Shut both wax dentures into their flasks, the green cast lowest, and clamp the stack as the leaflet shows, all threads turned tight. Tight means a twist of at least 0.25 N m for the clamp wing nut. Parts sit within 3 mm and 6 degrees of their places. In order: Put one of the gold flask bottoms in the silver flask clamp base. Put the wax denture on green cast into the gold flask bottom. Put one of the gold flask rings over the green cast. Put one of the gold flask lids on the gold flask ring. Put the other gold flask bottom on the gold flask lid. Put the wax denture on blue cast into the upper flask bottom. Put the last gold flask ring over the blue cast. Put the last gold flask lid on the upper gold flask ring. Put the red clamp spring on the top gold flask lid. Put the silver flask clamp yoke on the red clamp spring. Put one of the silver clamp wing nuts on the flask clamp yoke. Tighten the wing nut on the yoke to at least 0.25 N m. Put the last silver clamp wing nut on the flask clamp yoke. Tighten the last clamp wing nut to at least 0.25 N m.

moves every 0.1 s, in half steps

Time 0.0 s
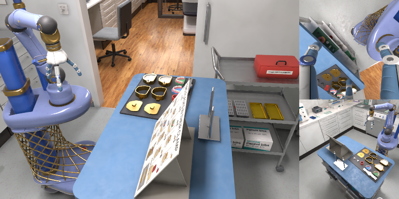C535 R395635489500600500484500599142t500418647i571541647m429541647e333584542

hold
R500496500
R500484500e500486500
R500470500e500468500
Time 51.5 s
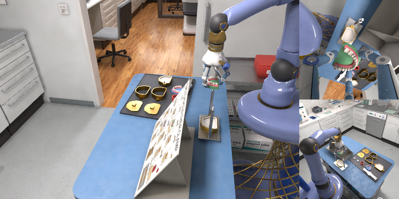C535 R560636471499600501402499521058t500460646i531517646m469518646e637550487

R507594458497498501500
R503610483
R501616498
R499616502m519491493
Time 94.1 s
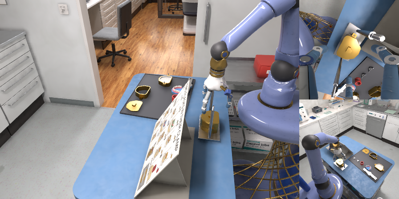C535 R563658464499600500402499521117t500434647i558534647m442533647e630552481

R498392503t500504500i491495500m510494500
R493392519t500505500i491495500m510495500
R486406538t500506500i497498500m504498500
R471440567501502498500t500507500i497498500m504498500
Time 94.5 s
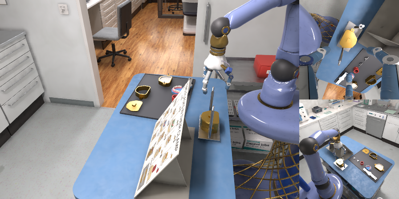C535 R561637469499600500402499520099t500441647i550529647m451528647e638550487

R459478590t500500501m501499500
R452500604501502498500t500503500i489494499m511494499
R453508607501502498500t500499500i499500500m501499500
R455514604t500504499i499500500
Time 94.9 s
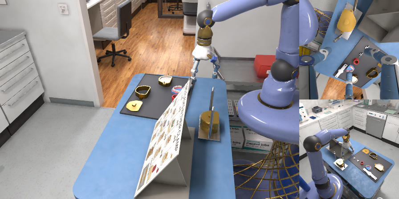C535 R552637490500600499402501522090t500443647i545526647m457525647e631551487

R453520603502504501500t500503500
R454526601i501500500
R456530602502504501500e429524496
R455536599
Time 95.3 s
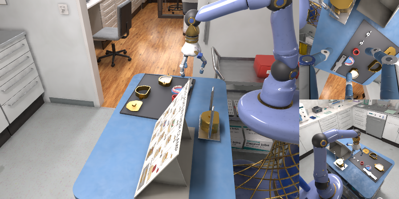C535 R542642512501600499403501524091t500446647i546526647m454526647e618555486

R454540596502504501500
R456542598
R456542598
R456542598501504503500
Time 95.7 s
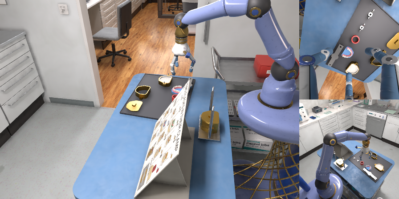C535 R533651532501600499403501526091t500446647i546526647m454526647e601563491

R454542596
R454542596503504502500
R454542596
R456544595502502501500
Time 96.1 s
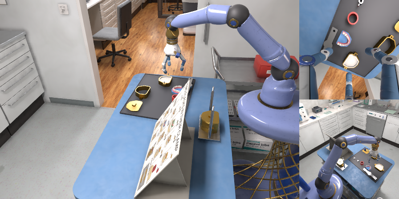C535 R525659550501600500404501528091t500446647i546526647m454526647e588575502

R457546596501502503500
R458552591501502503500
R461558582
R470566559
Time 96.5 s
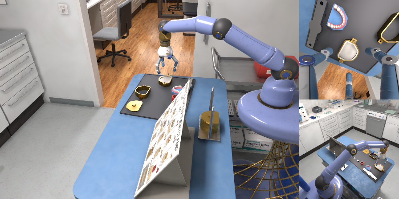C535 R516671571501600500404501530091t500446647i546526647m454526647e578593517

R482566536
R491550515
R495530504
R498514499
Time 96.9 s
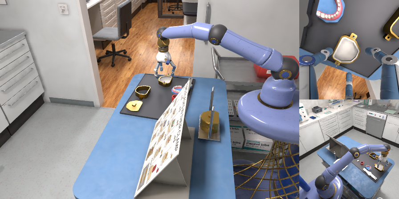C535 R515680574500600500404500530091t500446647i546526647m454526647e576602522

R498506499
hold
hold
hold
R506508499
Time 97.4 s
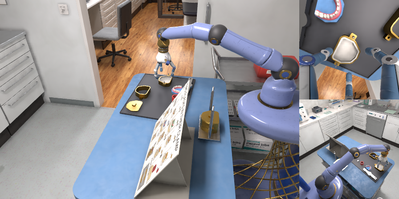C535 R514681574500600500404500530091t500446647i546526647m454526647e576602522

R509520496
R509532496
R506538499
R503534499
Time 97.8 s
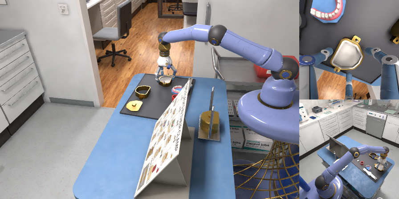C535 R516688573500600500405500530091t500446647i546526647m454526647e576602522

R502524501e493512493
R500516500e494510494
R498514499
R500510500
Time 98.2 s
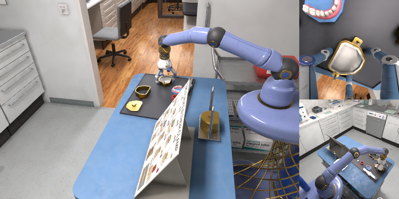C535 R516691573500600500405500530091t500446647i546526647m454526647e575604521

hold
hold
Rt500502500i498499500m502499500
Rt500504500i496498500m504498500
hold
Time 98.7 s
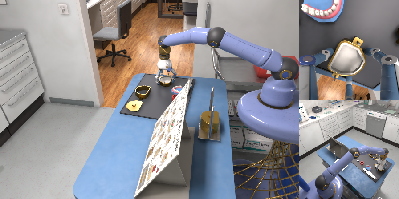C535 R516692573500600500405500530086t500449647i544525647m456525647e575605521

Rt500504500i496498500m504498500
Rt500505500i496498500m504498500
Rt500500499i496498500m504498500
Ri500500499m504498500
Rt500506499i493496499m507496499
Rt500518497i480488495m520489495
Rt500528494i467481489m532482488
Rt500529493i465480487m534480487
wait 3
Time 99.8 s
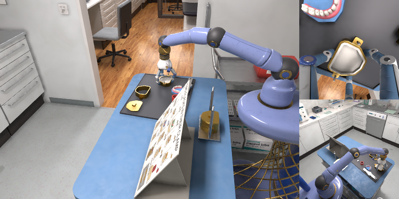C535 R516692573500600500405500530077t500453646i540523646m461523646e575605521

hold
R500496500
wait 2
R500488500
R500476500
R500458500
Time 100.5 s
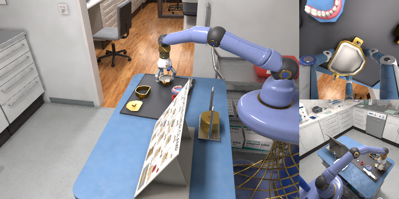C535 R516689573500600500405500530077t500453646i540523646m461523646e575604521

R502442497
R505418491
R511404479
R521408454
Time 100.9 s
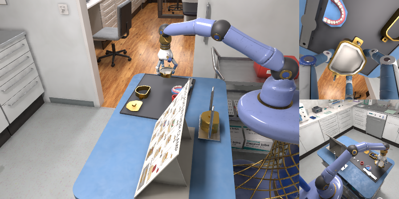C535 R517673570499600500404499530077t500453646i540524646m461523646e578596519

R531420430
R538436413
R542446406
R544452402498498499500
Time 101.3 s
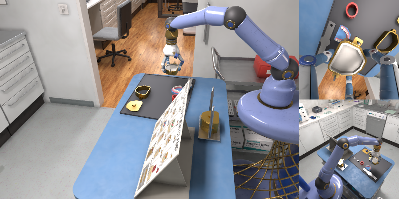C535 R523661555499600501404499529076t500453646i540524646m461523646e586578505

R545452401498496499500e554436432
R543452400e558444437
R542452401499498497500m534481487
R542452401499496497500
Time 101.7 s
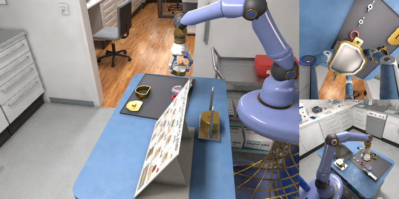C535 R533651532499600501404499527076t500453646i540524646m461523646e599565492

R544452402
R544454402
R544454402499496497500
R543456400
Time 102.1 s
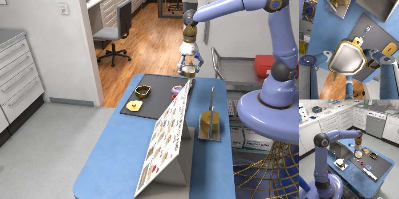C535 R542642512499600501403499524076t500453646i540523646m461523646e615556486

R543460397498496499500
R543468397
R544474398497498498500
R545480396498498496500
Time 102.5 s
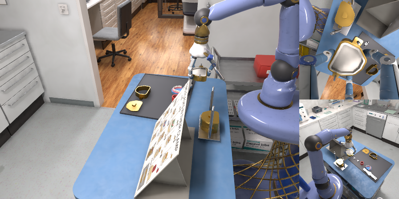C535 R551636490499600500403499523076t500453646i540523646m461523646e629552486

R545484394499496497500
R545492394
R541504399498498499500
R532540421
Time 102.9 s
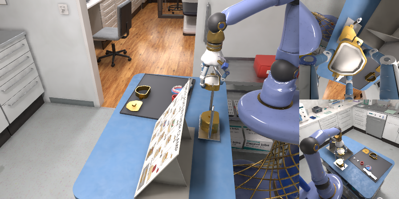C535 R560636469499600501402499521076t500453646i540523646m461523646e637550487

R522576445i465481488
R511600471
R504606490
R500598500
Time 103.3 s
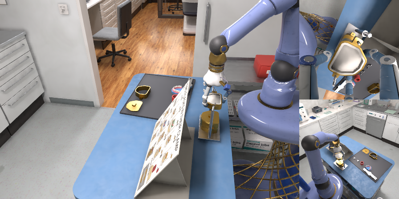C535 R562654464500600501402500521076t500453646i540524646m461523646e631552482

R499584502
R502558501
R501536503e482506480
R501516503e492504486
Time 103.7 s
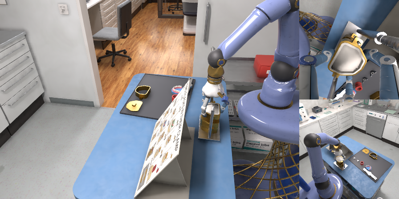C535 R562669464500600500402500521076t500453646i540524646m461523646e624554477

R500506500
hold
R500498500
hold
hold
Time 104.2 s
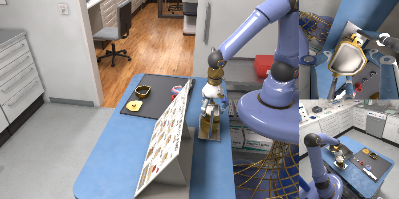C535 R562670464500600500402500521076t500453646i540524646m461523646e624554476

hold
R501500503500498500500m534482488
R501504503500496500500
R502506501
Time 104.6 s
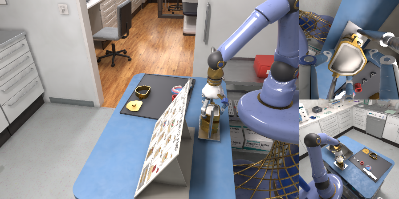C535 R562671464500600500402500519076t500453646i540524646m461523646e623554475

R500506500
R500506500
R500506500
R503506499
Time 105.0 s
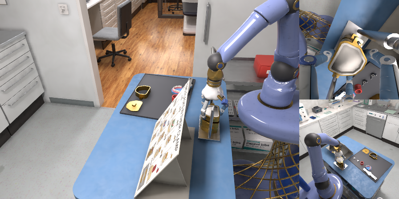C535 R562672464500600500402500519076t500453646i540524646m461523646e622555475

R503510499
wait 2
R502504501
R503500502
hold
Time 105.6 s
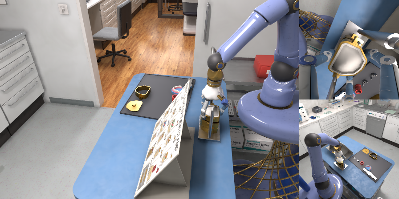C535 R562672464500600500402500519076t500454646i540525646m461524646e622555475

R501502503
hold
R497502501
hold
R498502499
R499502497
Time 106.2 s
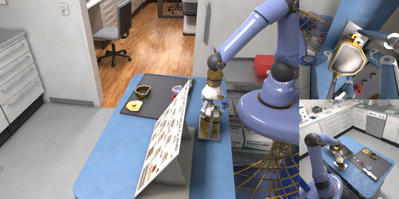C535 R562672464500600500402500519076t500454646i540524646m461524646e622555475

R500502496
R502502497
R504502498
R504502500
